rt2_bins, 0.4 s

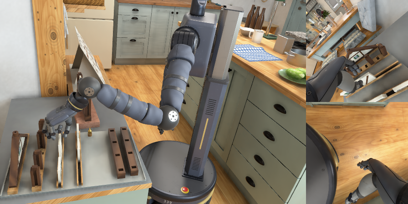R 121 -309 288, -65 17 -74, 69 -29 -67, 96, tips 15 -12 123, 21 106 124, 4 106 125, -13 107 122, -28 104 102. L 423 633 818, 0 0 -100, -88 -47 0, 22, tips 15 -28 124, 24 -66 126, 6 -65 125, -10 -40 66, -22 -39 59. Base. Camera -10 1325 1413, 14 -87 -48, -97 -22 12

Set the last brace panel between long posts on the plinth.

0 128 128 128 128 128 128 0 128 128 128 128 128 128 128 128 128 128 128 128 128 128 128 128 127 103 128 128 130 221 128 124 128 128 133 127 128 131 128 128 128 128 128 128 128 128 128 128
